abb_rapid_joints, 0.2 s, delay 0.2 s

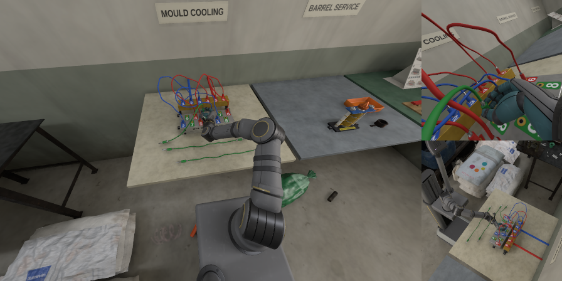R joints 26 64 48 96 13 -58 35, 691 89 116, 85 50 -19, 51 -86 -1, 8, tips 13 29 104, 20 50 105, 6 49 104. Torso joints 558. Base. Head -9 52. Camera 13 146 675, 62 -9 -78, -15 -99 0
MoveAbsJ [25.9,64.0,48.3,95.7,13.2,-58.4,35.3], vmax, fine, tool0;
g_MoveTo 7.8;
Set_thumb [12.8,29.2,104.0];
Set_index [20.4,49.8,105.2];
Set_middle [5.7,49.5,104.2];
Set_torso [558.5];
Set_base [0.0,0.0,0.0];
Set_head [-8.5,51.5];

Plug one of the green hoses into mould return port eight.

MoveAbsJ [24.7,64.4,47.9,91.1,16.5,-53.6,32.2], vmax, fine, tool0;
g_MoveTo 0.0;
Set_thumb [15.3,43.9,98.8];
Set_index [18.6,41.0,102.2];
Set_middle [5.2,43.6,101.3];
Set_base [0.1,0.1,0.0];
